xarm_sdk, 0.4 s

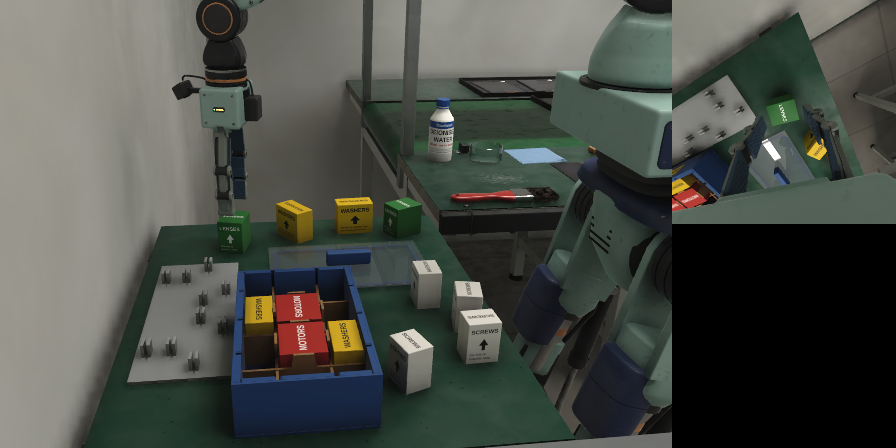R 593 -176 854, 1 0 -100, -22 -97 0, 66. Camera 530 823 1217, -10 -92 -39, -99 11 0
arm.set_servo_cartesian([592.6, -176.2, 853.6, -179.9, -0.4, -13.0])
arm.set_gripper_position(409)

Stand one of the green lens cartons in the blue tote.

arm.set_servo_cartesian([593.5, -174.9, 830.4, -179.9, 0.1, -13.0])
